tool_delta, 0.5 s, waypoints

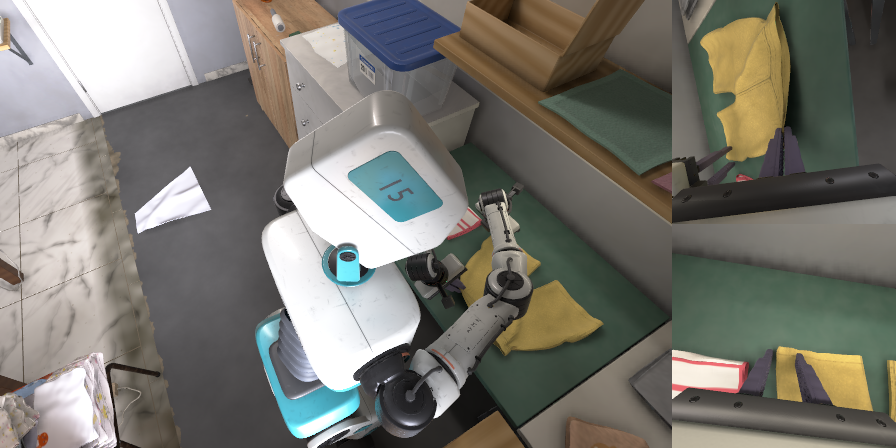R 490 993 668, 41 88 22, 47 0 -88, 42. L 319 987 476, 56 81 18, -71 59 -38, 4. Base. Camera 1452, -3 81 58, 100 4 0

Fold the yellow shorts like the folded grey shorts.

R499500502500500500496 L500500500500500500502 B500500500
